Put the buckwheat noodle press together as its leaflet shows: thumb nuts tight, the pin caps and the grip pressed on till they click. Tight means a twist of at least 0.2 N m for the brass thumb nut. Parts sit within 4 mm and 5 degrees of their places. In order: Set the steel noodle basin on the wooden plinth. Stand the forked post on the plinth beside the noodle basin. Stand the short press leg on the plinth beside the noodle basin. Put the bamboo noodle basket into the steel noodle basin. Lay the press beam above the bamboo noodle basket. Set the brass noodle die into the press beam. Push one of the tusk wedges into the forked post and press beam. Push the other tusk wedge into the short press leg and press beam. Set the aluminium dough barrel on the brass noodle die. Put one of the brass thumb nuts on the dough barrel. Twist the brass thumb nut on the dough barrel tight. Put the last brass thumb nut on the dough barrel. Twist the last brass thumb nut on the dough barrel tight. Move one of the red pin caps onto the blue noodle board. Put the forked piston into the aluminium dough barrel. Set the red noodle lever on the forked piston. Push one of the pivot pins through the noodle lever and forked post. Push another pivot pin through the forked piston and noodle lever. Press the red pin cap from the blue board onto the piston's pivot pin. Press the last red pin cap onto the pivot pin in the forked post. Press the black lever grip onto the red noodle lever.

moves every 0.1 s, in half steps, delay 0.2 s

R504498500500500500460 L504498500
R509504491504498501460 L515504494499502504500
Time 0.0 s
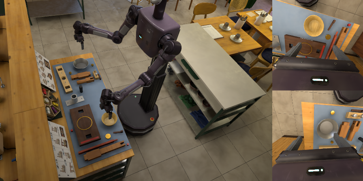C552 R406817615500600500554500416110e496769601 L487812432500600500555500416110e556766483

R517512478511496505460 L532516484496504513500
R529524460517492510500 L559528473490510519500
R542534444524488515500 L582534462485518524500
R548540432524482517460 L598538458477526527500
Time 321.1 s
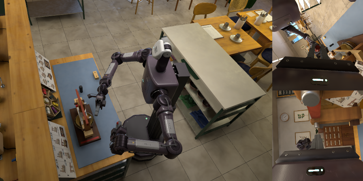C552 R471794414491500400500600500000e499791557 L507782399499538593439573470017e583752348

L422458504503526560500e413442511
L420470504503526558500e410436519
L418478504503526558500e413432529
L420484502501526558500e414434541
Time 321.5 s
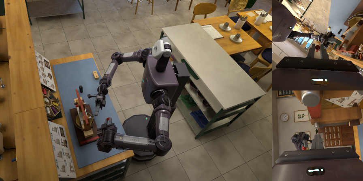C552 R471794414491500400500600500000e499791557 L489773399502535594409540487017e565740350

L420492502501528556500e415450543
L418498504501528556500
L418504504499528557500
L418512502499528555500
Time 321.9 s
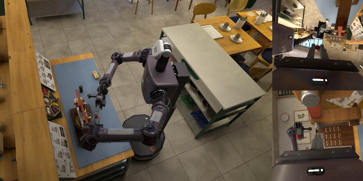C552 R471794414491500400500600500000e499791557 L471771399507536593400497509017e547728359

R502498502 L420520504501530554500
L422528504501530554500
L424538503499530555500
L432548504496530553500
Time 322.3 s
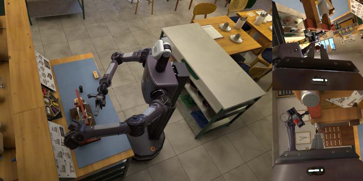C552 R471794414491500400500600500000e499791557 L452775398513541590415457532017e529732370

L451558508498530549500
L467562508497528545500
L487560510497524539500e473566529
L512552515498522532500e508524485
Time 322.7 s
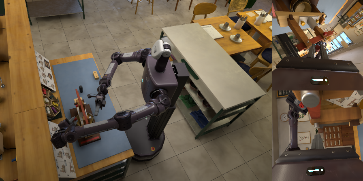C552 R471794414491500400500600500000e499791557 L439786399517550585447432550017e515747384

L528536515497518527500
L532520512497514523500
L526510511498508514500
hold
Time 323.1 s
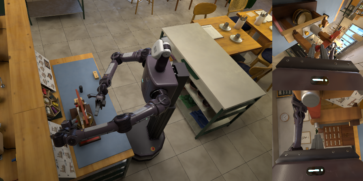C552 R471794414491500400500600500000e499791557 L442794401518555581471424558017e519745377

hold
hold
hold
hold
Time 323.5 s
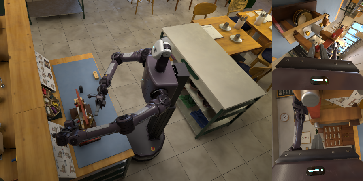C552 R471794414491500400500600500000e499791557 L443795402518556581473424559017e520744376

L506496503
L509496505
R502498502
hold
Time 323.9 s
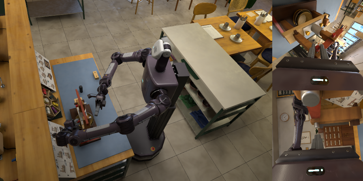C552 R471794414491500400500600500000e499791557 L444795402518556581473424558017e521743375

hold
R500498502
R493498493
R484498484 L504498503
R482498482 L509498507500502502500
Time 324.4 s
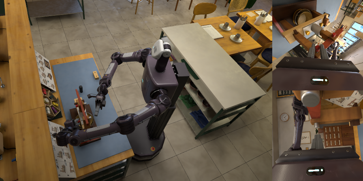C552 R470794413491500400500600500000e499791556 L444795402518556581473424558017e521743375

R482498486500502500500 L515498510
R491498493 L519498510
L519498510
L513496508
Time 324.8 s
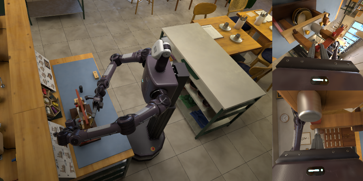C552 R467794409490500400500600500000e497791551 L446795403518556581474423559017e523741373

R500498504 L507498505
hold
hold
hold
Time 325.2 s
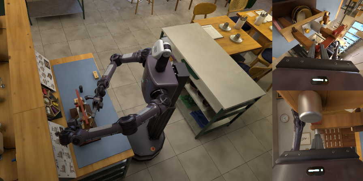C552 R466794409490500401500600500000e497791551 L447795404518556581474423559017e524739373

hold
hold
hold
R500498504 L502498502
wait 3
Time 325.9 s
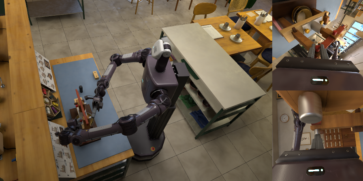C552 R466794410490500400500600500000e497790552 L447795403518556581474423559017e524740373

L507498505
R500498500 L511498507
R498498500 L511498507
R494498501 L513498506
R490498499 L515498510
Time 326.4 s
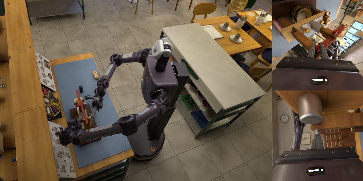C552 R467794409490500400500600500000e497790551 L448795404517556581474423559017e525738372

R486496500 L515500510
L515500510
hold
R490496503 L507502507
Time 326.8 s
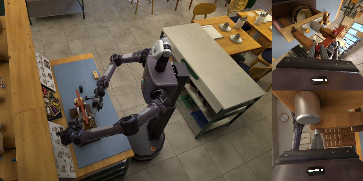C552 R467794409492500400500600500000e497790551 L448795404516556581474423559017e526737371

R497496506 L500502504
hold
R502498502
hold
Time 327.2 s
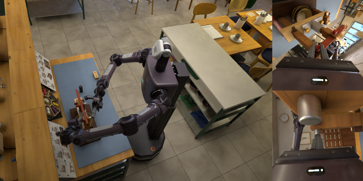C552 R466794410490500400500600500000e497790552 L448795404518556581474423559017e525739372

hold
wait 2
L500500504
hold
hold
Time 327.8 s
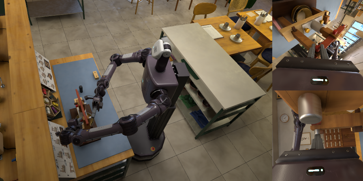C552 R466794410490500400500600500000e497791551 L448795404518556581474423558017e524739372

L500500502498498500513
hold
hold
L500500502500500502500
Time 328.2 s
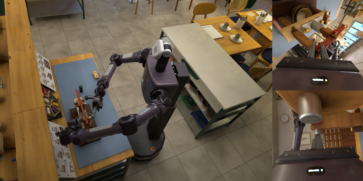C552 R466794410490500401500600500000e497791551 L448795404518556581473423559017e524739373

hold
L502498504
R505498505 L504494501
R516498516 L501484490
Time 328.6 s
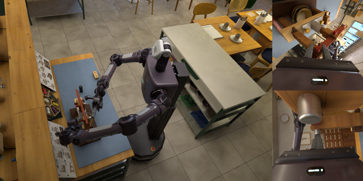C552 R466794409490500400500600500000e497791551 L447796404518555581474423558030e524739373

R530498529 L497474476
R533498536495504495500 L496468470
R529500541492508487540 L496466468
R517510556489514479540 L499470474
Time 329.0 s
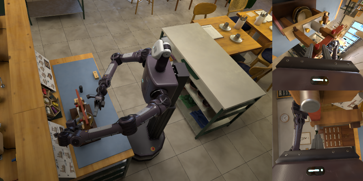C552 R471794414489499401502600499000e500792557 L446791399518556581474423558030e524740373

R505518572484520472540 L500480484
R489530588481526464540 L501488496
R472538600479530458540e564520561
R462544603476532457539e561514553
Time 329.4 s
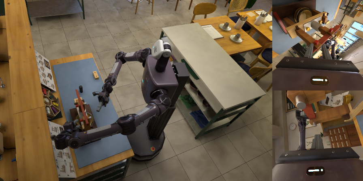C552 R472798430473493404522597487010e511798570 L445787394518556581474423558030e522741374

R458546602476534455500e558512545
R458546602476536455500e555508538 L504500501
R458546600476536457500
R456548600476536457500
